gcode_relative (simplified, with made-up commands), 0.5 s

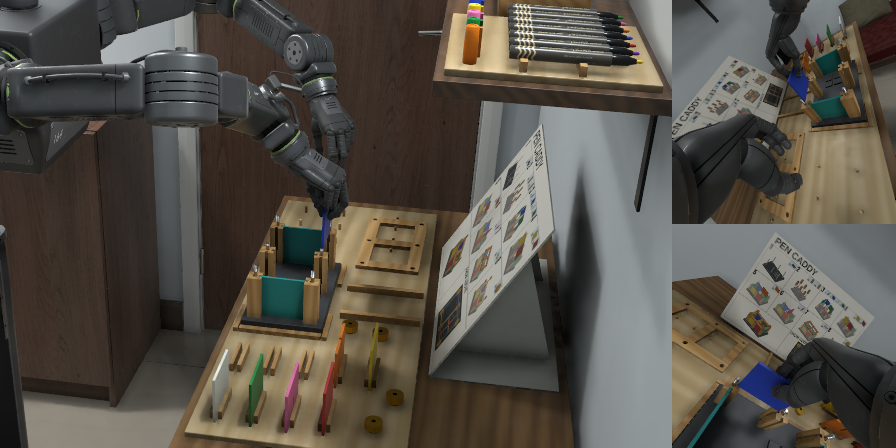R 533 43 155, 5 10 -99, 100 -8 5, 0, tips 13 32 104, 20 45 106, 6 46 105, -9 35 48, -18 35 43. L 503 235 161, 0 0 -100, -63 77 0, 32, tips 13 -17 104, 20 -61 105, 5 -62 106, -9 -34 55, -18 -32 50. Base. Camera 726 -1442 868, -11 89 -44, 99 14 4

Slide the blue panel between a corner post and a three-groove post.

T1 G91 G1 X0.5 Y1.9 Z-6.0 A-3.3 B-0.3 C0.0 S0.2
T1 M100 (thumb) -1.5 -0.9 0.3
T2 G91 G1 X0.1 Y0.3 Z-0.1
